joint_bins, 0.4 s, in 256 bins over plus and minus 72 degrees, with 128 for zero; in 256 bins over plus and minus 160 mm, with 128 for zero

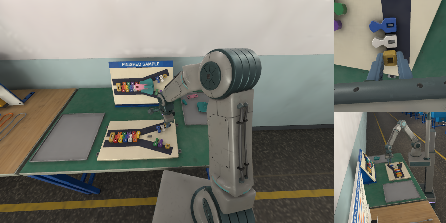R joints -22 29 17 115 -13 38 -76, 430 261 49, 0 0 -100, 84 54 0, 23. Torso joints 510. Base. Head 12 49. Camera 0 166 669, 65 14 -75, 21 -98 0

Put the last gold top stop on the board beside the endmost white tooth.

127 130 127 128 127 125 129 0 128 128 128 128 128 128
